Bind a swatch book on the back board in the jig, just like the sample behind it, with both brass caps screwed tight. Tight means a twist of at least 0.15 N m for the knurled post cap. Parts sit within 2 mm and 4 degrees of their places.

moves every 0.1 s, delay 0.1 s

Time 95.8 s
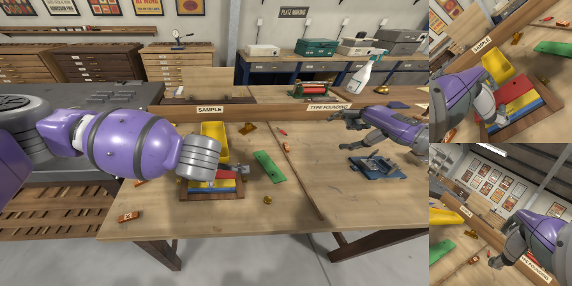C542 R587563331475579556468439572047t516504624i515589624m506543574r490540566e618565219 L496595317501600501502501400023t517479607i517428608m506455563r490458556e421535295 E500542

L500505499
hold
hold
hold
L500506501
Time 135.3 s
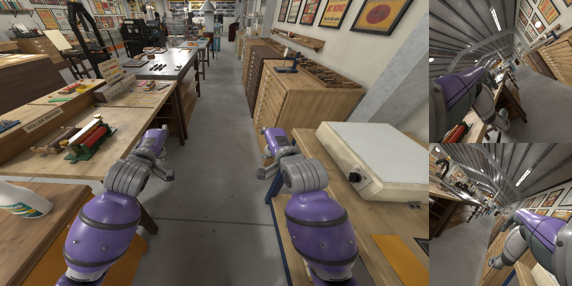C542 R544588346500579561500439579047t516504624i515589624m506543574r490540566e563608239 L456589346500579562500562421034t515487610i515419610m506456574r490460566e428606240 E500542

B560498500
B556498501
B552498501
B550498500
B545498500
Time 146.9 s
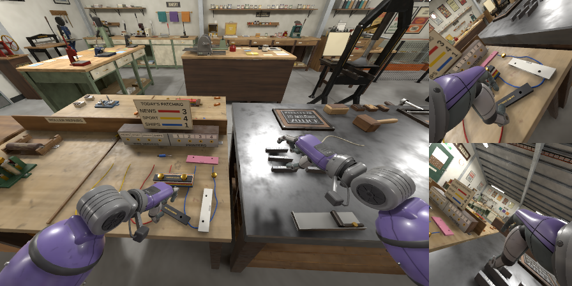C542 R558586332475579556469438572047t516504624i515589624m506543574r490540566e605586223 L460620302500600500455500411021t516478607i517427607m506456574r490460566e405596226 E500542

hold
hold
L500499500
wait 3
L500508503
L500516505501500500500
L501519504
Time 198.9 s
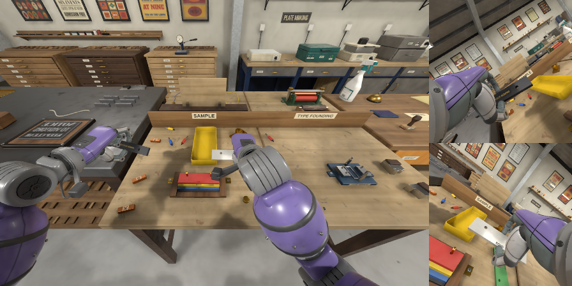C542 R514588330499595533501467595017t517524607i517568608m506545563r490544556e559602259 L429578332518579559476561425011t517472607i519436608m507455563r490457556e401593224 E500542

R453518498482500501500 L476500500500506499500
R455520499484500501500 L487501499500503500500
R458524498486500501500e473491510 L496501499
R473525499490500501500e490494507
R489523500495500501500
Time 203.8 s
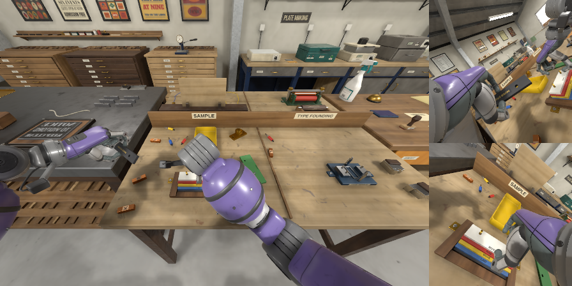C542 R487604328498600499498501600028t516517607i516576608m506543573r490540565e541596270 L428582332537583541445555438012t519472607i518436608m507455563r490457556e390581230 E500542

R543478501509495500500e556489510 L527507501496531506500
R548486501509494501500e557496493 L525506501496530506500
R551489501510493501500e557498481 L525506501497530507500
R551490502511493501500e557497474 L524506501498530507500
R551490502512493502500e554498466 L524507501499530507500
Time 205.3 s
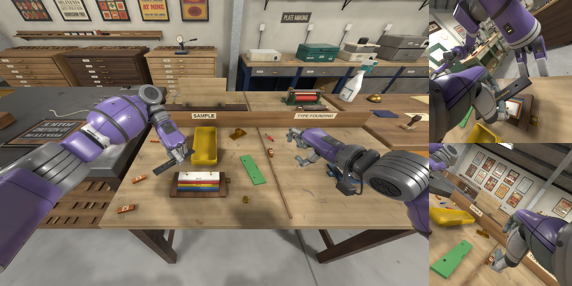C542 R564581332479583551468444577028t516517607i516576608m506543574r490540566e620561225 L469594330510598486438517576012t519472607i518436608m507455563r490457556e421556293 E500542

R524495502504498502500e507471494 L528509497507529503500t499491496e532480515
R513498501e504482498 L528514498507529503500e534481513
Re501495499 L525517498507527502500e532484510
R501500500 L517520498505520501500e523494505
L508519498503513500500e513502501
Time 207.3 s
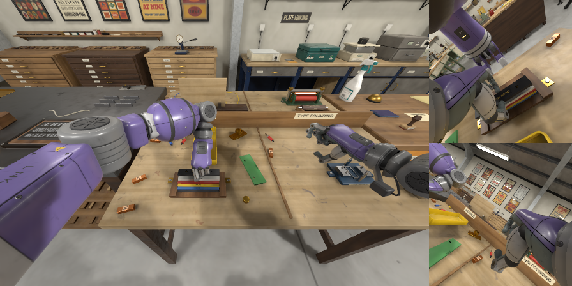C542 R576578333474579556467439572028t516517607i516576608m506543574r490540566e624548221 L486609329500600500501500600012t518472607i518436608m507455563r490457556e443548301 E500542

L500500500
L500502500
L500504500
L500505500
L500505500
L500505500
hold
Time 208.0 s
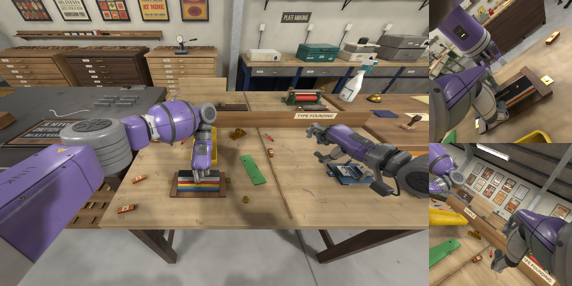C542 R576578333474579556467439572028t516517607i516576608m506543574r490540566e624548221 L486611329500600500501500600012t518472607i518436608m507455563r490457556e444549301 E500542

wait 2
Lt500496498i501505497
Lt501500500i500501500
Lt500501500i500499500
Lt500502500i500498500
Lt499503500i500498500
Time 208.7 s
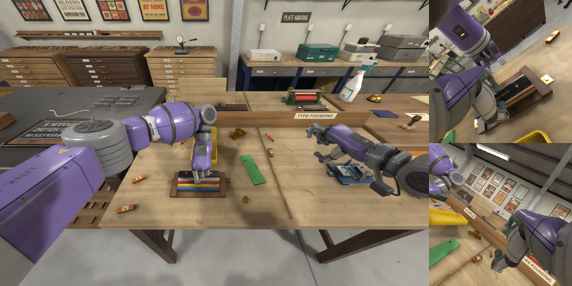C542 R576578333474579556467439572028t516517607i516576608m506543574r490540566e624548221 L486612329500600500501500600013t518473607i518435608m507455563r490457556e444549301 E500542

Lt499503500i499497500
Lt499506500i499493500m500501504r500502504
Lt499504499i499493499m500502507r500503506
Lt499502499i499495499m500501508r500503507
Lm500500506r500501505
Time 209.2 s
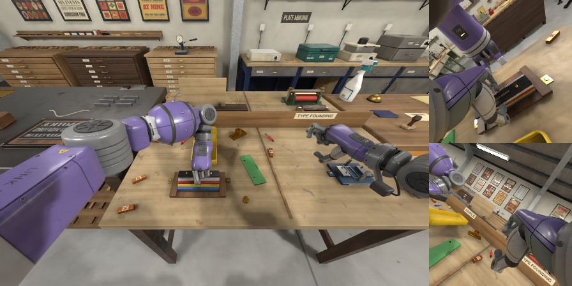C542 R576578333474579556467439572028t516517607i516576608m506543574r490540566e624548221 L486612329500600500501500600022t517479607i517427608m507457568r490459561e444549301 E500542

Li500501500m500499504r500500504
L500499500
Lm500500502
L500498500r500500501
L500496500
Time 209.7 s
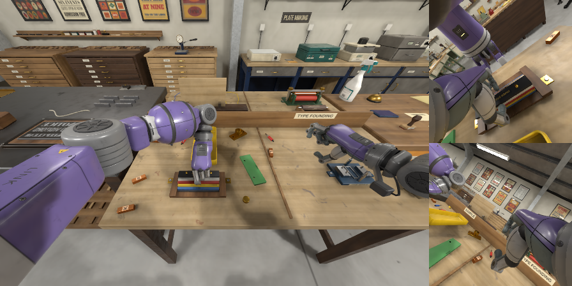C542 R576578333474579556467439572028t516517607i516576608m506543574r490540566e624548221 L486612329500600500501500600022t516479606i517427607m507457574r490460566e444549301 E500542

L500493500
L500491500
L500488500
L502485499
L505480498
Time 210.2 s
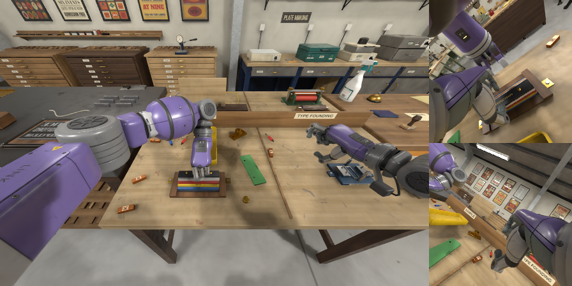C542 R576578333474579556467439572028t516517607i516576608m506543574r490540566e624548221 L486607329500600500501500600022t516479606i517427607m507457574r490460566e443547301 E500542

L507478497
L507478496e499485502
L506484497e500486501
L503493499500500499500e500493501
hold
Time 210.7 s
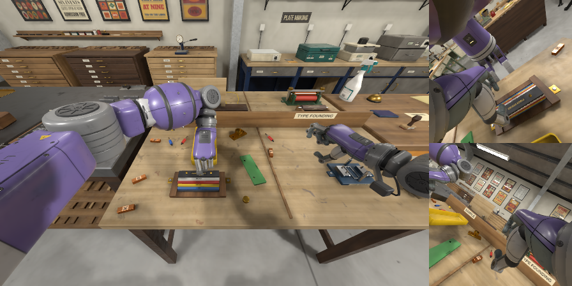C542 R576578333474579556467439572028t516517607i516576608m506543574r490540566e624548221 L489597327500600500501500600022t516479606i517427607m507457574r490460566e442541302 E500542

hold
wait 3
Lt501501504i499496506m499500504
Lt502510513i501486515m499495522
Lt501522517i501475516m498472543
Lt500529512i504474509m499448543
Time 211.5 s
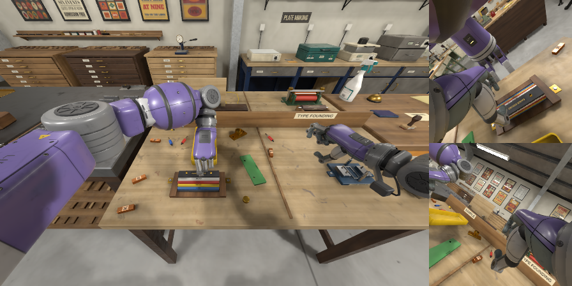C542 R576578333474579556467439572028t516517607i516576608m506543574r490540566e624548221 L489597327501600500501500600028t518482612i516421616m506457582r490460566e442540302 E500542

Lt499522503i506486502m500449525
Lt497511499i506494499m503464507
Lt498504499m502483500
hold
Lt500493502i501499500m500503500
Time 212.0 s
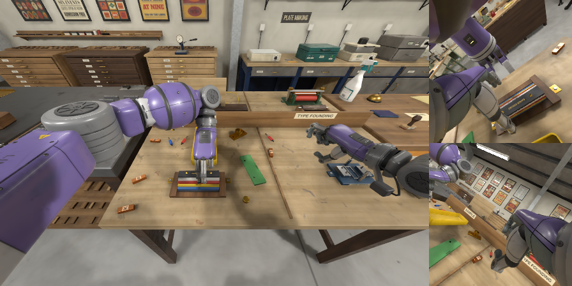C542 R576578333474579556467439572028t516517607i516576608m506543574r490540566e624548221 L489597327501600500501500600096t515512623i523399626m506396625r490460566e442540302 E500542

L504500498500494500500t500487501i500505499m500510500
L510500495500487500500t500485501i500509500m500512500
L514500493500480500500t499489500i500509499m500512500
L516500492500474500500t499489500i500510500m500512500
L516501492500470500500t500488500i500511500m500512500e482503496
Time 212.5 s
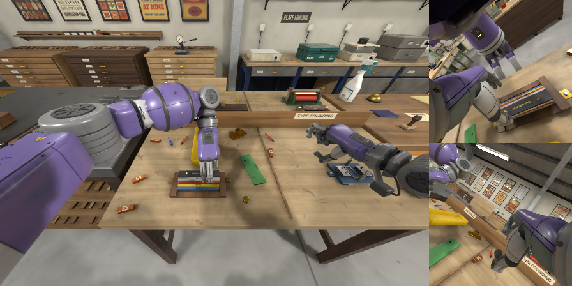C542 R576578333474579556467439572028t516517607i516576608m506543574r490540566e624548221 L493597325501600500483500599074t515496625i524408626m506407625r490460566e440542301 E500542

L516501493500470500500t500488500i500512500m500512500e480501495
L515500493500471499500t500490500i500511500m500512500e479502495
L514501493500470499500t500501500i500501500m500501500e477503494
L514500494500470499500t501492499i500504499m500504499r500500499e478501493
L513501494500470499500t500498500i500504500m500503500r501500500e479500493
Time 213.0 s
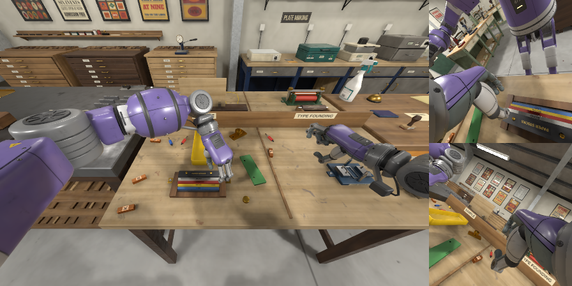C542 R576578333474579556467439572028t516517607i516576608m506543574r490540566e624548221 L502597321500600501433500574044t515482625i524423626m506424625r490460566e429543299 E500542

R500500500 L513501494500470499500t500497500i500505500r500500501e481498494
L513500493500470500500t500493499i500504500m500504500r500500499e483495494
L513500493500469500500t500499500i500501500m500501500r499500500e486492495
L513500494500470499500t500501500e490489497
L513501494499470499500
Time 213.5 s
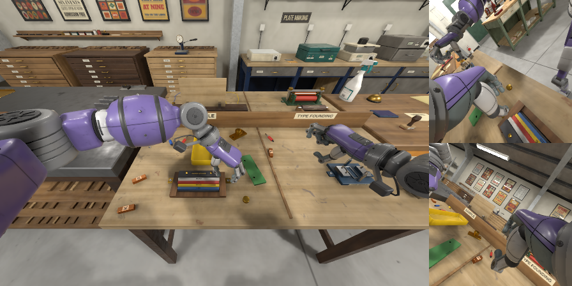C542 R576578333474579556467439572028t516517607i516576608m506543574r490540566e624548221 L509597318500600501403500526032t515476624i524428625m506428625r490460566e420541296 E500542

L513500494499469499500
L513500494500469500500
L513501493500470500500
L514501493500470500500
L515501494500469499500
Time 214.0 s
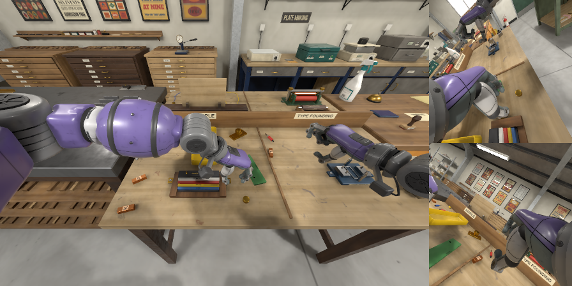C542 R576578333474579556467439572028t516517607i516576608m506543574r490540566e624548221 L516598314500600501405500470036t515479624i524428625m506428625r489460566e420535297 E500542

L516502494500469499500
L516504494500469499500
L515509494500470500500
L513514495500472500500e533517505
L509518497500482500500e523515502
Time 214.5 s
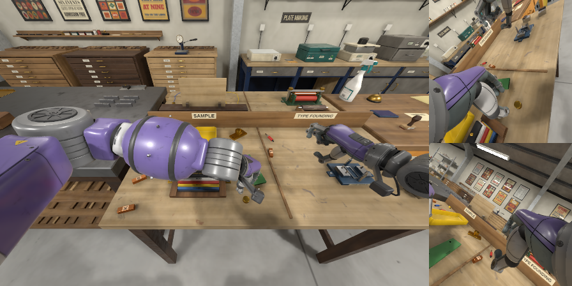C542 R576578333474579556467439572028t516517607i516576608m506543574r490540566e624548221 L524600311500600500437500423036t515479624i524428625m506428625r489460566e433543300 E500542

L504520498500493500500e511513499
L501514499
hold
hold
hold
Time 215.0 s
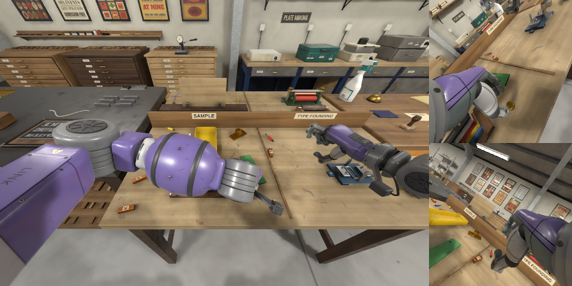C542 R576578333474579556467439572028t516517607i516576608m506543574r490540566e624548221 L527608310500600500450500413036t515479624i524428625m506428625r489460566e440549300 E500542

L500508499
L499517499
L499520499
L500517500
L500514500
L500511500
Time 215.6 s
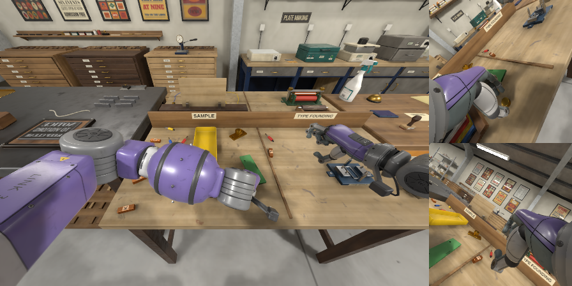C542 R576578333474579556467439572028t516517607i516576608m506543574r490540566e624548221 L527615309500600500450500413036t515479624i524428625m506428625r489460566e440554299 E500542

L500506499
hold
hold
L500502500
L500503500
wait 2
L500502500t500496500i500505500m500505500
Le501497502
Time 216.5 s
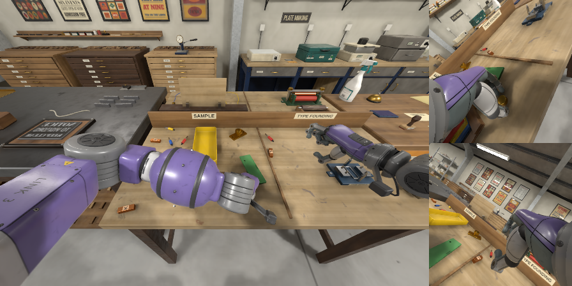C542 R576578333474579556467439572028t516517607i516576608m506543574r490540566e624548221 L527618309500600500450500413036t515479624i523428625m506428625r489460566e440556299 E500542

L500501500t500495500i500505500m500505500
Lt501495500i500506500m500505500
Lt501495500i500505500m500505500
Lt500495500i500506500m500505500
Lt500494500i500506500m500505500
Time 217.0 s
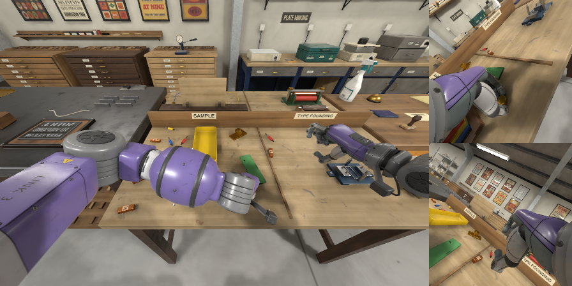C542 R576578333474579556467439572028t516517607i516576608m506543574r490540566e624548221 L527618309500600500450500413025t515475625i524436626m506436625r489460566e440554299 E500542

Lt500494500i500506500m500505500
Lt500493500i500506500m500505500
Lt501495498i500502499m500501499
L500499501t501489497i499503498m500502498r501500498
L500496501t502483495i499506497m500505497r501500497
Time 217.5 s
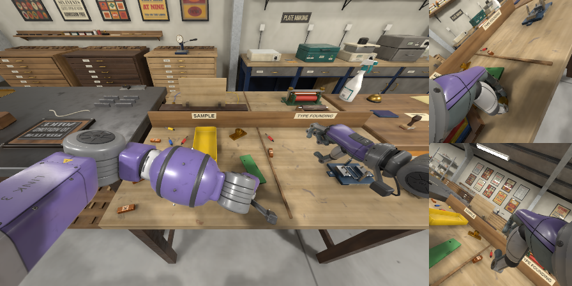C542 R576578333474579556467439572028t516517607i516576608m506543574r490540566e624548221 L527618309500600500450500413017t515473625i524442626m506441626r489460566e440554299 E500542

L500491500i498508497m500507497
L500486500r500500497
L500481500r500500497
L499476500t501485496m499507497
L494468502500498500500r500500497e495479503
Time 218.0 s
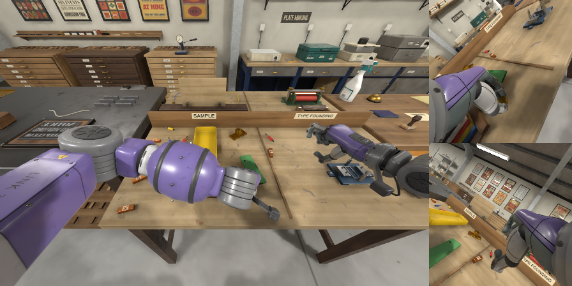C542 R576578333474579556467439572028t516517607i516576608m506543574r490540566e624548221 L527612309500600500450500413015t515471624i524441625m507440625r490460562e440551300 E500542

L487463505500495500500
L475472510500490500500r500499497
L463486514499484500500
L456495516499481500500e471495493
L455499517500479501500r499499499e473496492
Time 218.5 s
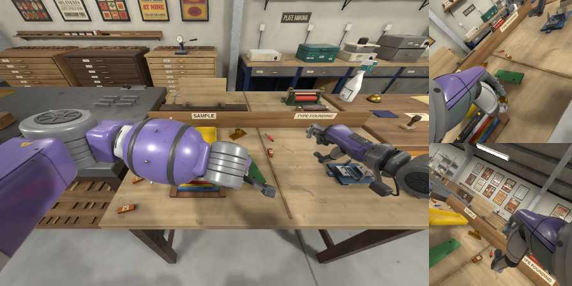C542 R576578333474579556467439572028t516517607i516576608m506543574r490540566e624548221 L516597313501600500464500407015t515471624i523441625m506440625r490459557e431543299 E500542

L455499517500477501500e475499491
L455500517500476500500e476500490
L455501517500477500500r500499499e476501489
L456500517500478501500e478499489
L456501516500480501500e479498489
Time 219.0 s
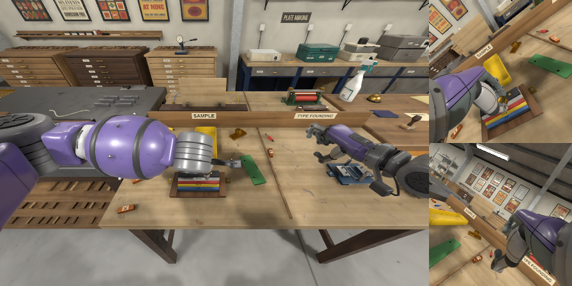C542 R576578333474579556467439572028t516517607i516576608m506543574r490540566e624548221 L491597323501600500506500400015t515471624i523441625m506440625r489458556e416542294 E500542

L461503515500483501500e480499489
L474509510500488501500
L487513505500493500500
L496511501500497500500
hold
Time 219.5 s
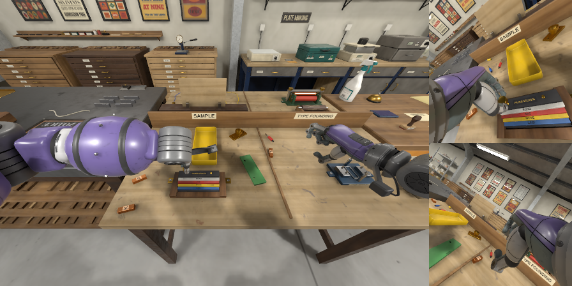C542 R576578333474579556467439572028t516517607i516576608m506543574r490540566e624548221 L474600329500600500533500406015t515471624i523441625m506440625r490457556e408544289 E500542

hold
hold
Le500506499
Le500519496
Le500528493
Le502531492
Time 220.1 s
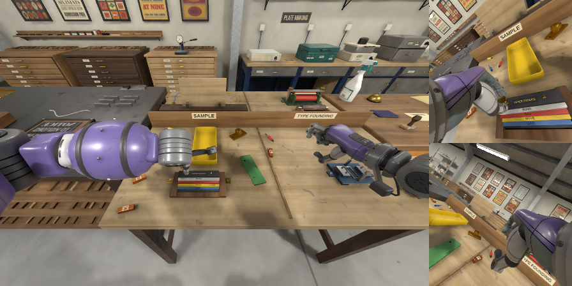C542 R576578333474579556467439572028t516517607i516576608m506543574r490540566e624548221 L474601329500600500534500406015t515471624i523441625m506440625r490457556e408548288 E500542

Le504530491
Le505530490
Le507529490
Le508527491
L500501500
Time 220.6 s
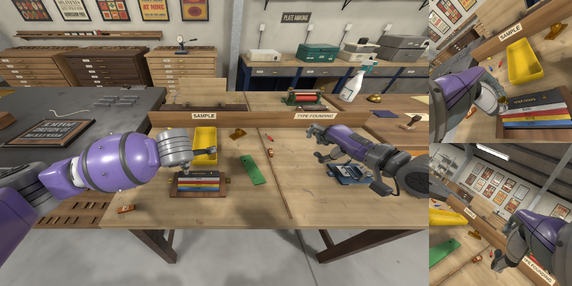C542 R576578333474579556467439572028t516517607i516576608m506543574r490540566e624548221 L473601329500600500534500406015t515471624i523441625m506440625r490457556e410564283 E500542

hold
Lt500485495
hold
hold
L500501501
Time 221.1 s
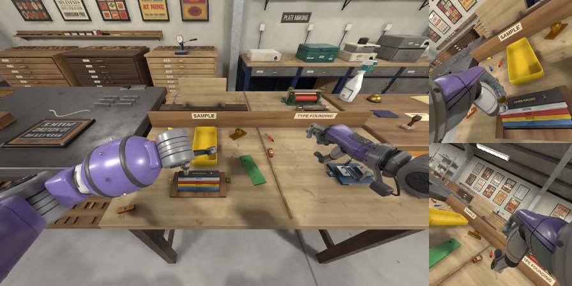C542 R576578333474579556467439572028t516517607i516576608m506543574r490540566e624548221 L473601329500600500534500406015t514471624i523441625m506440625r490457556e411568282 E500542

L501503502
hold
hold
L500500500
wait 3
L500501500
L501502500
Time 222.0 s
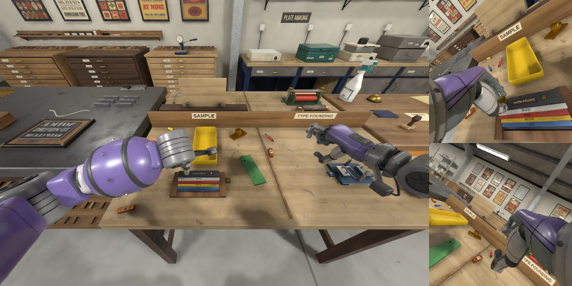C542 R576578333474579556467439572028t516517607i516576608m506543574r490540566e624548221 L474602330500600500534500406015t514471624i523441625m506440625r490457556e412568282 E500542

L501503500
hold
L499501501t501486496
L499501500
L499501499
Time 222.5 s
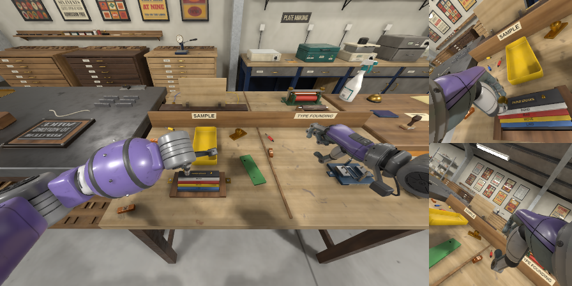C542 R576578333474579556467439572028t516517607i516576608m506543574r490540566e624548221 L474603330500600500534500406015t514471624i523441625m506440625r490457556e412569282 E500542

hold
L500501499
L501501499
L501501500
L501500501
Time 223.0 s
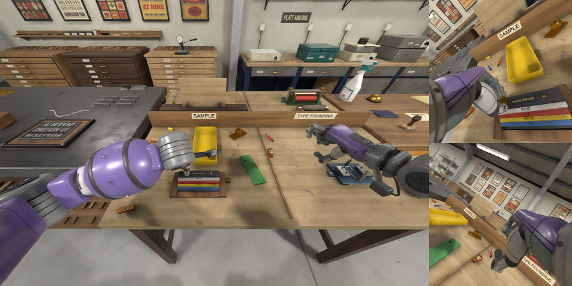C542 R576578333474579556467439572028t516517607i516576608m506543574r490540566e624548221 L474604330500600500534500406015t514471624i523441625m506440625r490457556e412569281 E500542

L500501501499500500500
hold
L500501500
hold
hold
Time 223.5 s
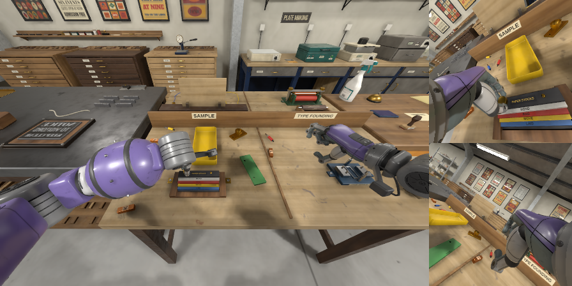C542 R576578333474579556467439572028t516517607i516576608m506543574r490540566e624548221 L474604330500600499534499406015t514471624i523441625m506440625r490457556e412569281 E500542

hold
L500500500500504500500
L500501500500509500500
L500501500500516500500
L500500500500523500500
L500500500500532500500
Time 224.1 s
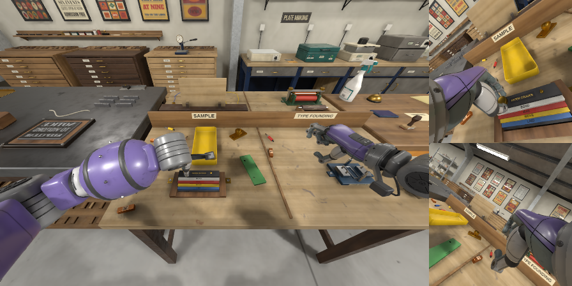C542 R576578333474579556467439572028t516517607i516576608m506543574r490540566e624548221 L474605330500600499521499402015t514471624i523441625m506440625r490457556e409568280 E500542

L501499500500539499500
L501499499500543499500
L501499499500544499500
L501499500500543499500e485481494
L501499500500543499500
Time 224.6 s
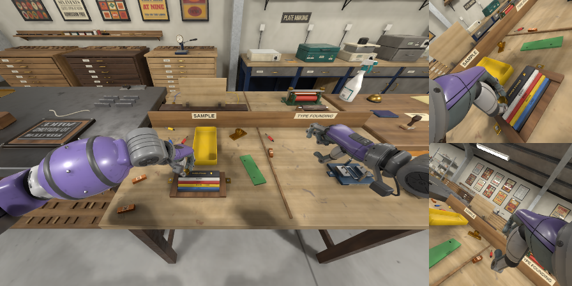C542 R576578333474579556467439572028t516517607i516576608m506543574r490540566e624548221 L474605329499600499451499413015t514471624i523441625m506440625r490457556e396561272 E500542

L500499499500542499500
L500499499500542499500
L500499499500543500500
L500499499500544500500
L500499498500544499500
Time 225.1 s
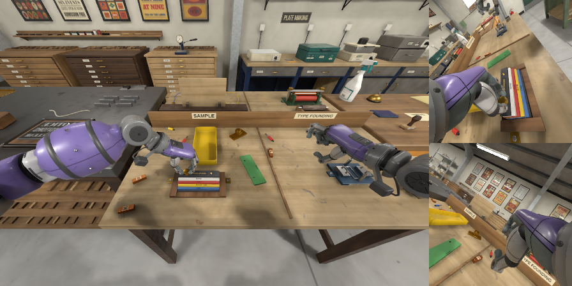C542 R576578333474579556467439572028t516517607i516576608m506543574r490540566e624548221 L474605329499600500403499475015t514471624i523441625m506440625r490457556e397556276 E500542

L500499498500544499500
L499500499500543500500
L499499500500544500500
L499499500500543501500
L499500499500541501500e533491521
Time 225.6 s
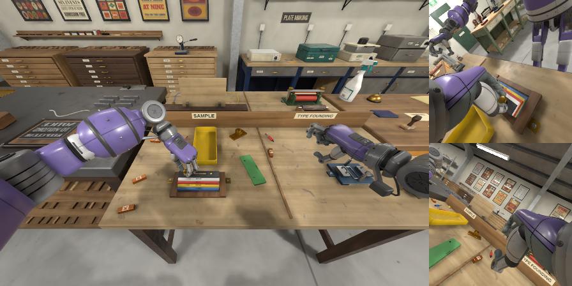C542 R576578333474579556467439572028t516517607i516576608m506543574r490540566e624548221 L474605328501600500416501554015t514471624i523441625m506440625r490457556e411557287 E500542

L499500499500535501500
L499500500500525500500
L500500500500513500500
L500500500
hold
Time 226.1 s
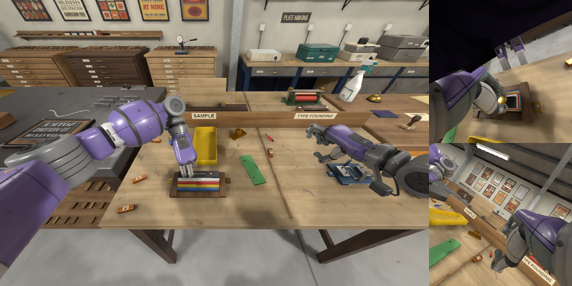C542 R576578333474579556467439572028t516517607i516576608m506543574r490540566e624548221 L473605328501600499457501590015t514471624i523441625m506440625r490457556e424554294 E500542

hold
Lt501489497i499506498m500506497
L500499501500497501500t500496499i500502499m500502499
L500499501500487501500t500501500i500499500m500499500
L500499501501476500500t500501500i500499500m500499500
L500500500501464500500t500502500i500498500m500498500e470505485
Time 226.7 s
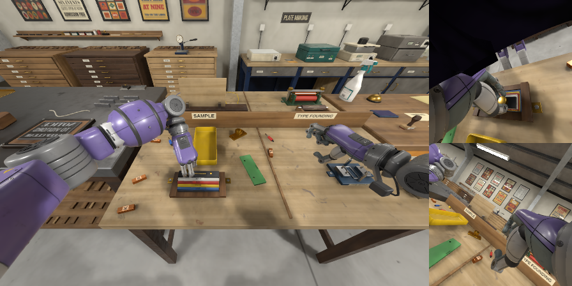C542 R576578333474579556467439572028t516517607i516576608m506543574r490540566e624548221 L473605329499600499450500586017t514472624i524440625m506439625r490457556e423555294 E500542

L500500501500456500500t500502500i500497500m500498500
L500500501500453500500t501504500i500494500m500494500r500501502
L500499501500451500500t501502500i500494500r500501505e463501473
L501500500500452499500t501500500r500503506
L501500500501453500500r500502506
